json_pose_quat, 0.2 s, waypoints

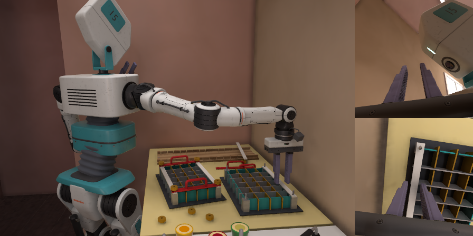R 184 -758 889, 0 -1 -100, -55 84 -1, 29. L 233 -27 1330, -14 -65 74, -92 36 14, 30. Base. Camera -838 -883 1347, 85 48 -21, 48 -87 -3
{"right": {"position": [0.184, -0.758, 0.889], "rotation": [0.004, 0.285, -0.959, 0.005], "gripper": 0.029}, "left": {"position": [0.233, -0.027, 1.330], "rotation": [0.784, 0.251, -0.254, 0.507], "gripper": 0.030}, "base": [0.000, 0.000, 0.000]}

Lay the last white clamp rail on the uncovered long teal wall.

{"right": {"position": [0.201, -0.746, 0.907], "rotation": [0.004, 0.281, -0.960, 0.005]}, "left": {"position": [0.233, -0.026, 1.330]}}
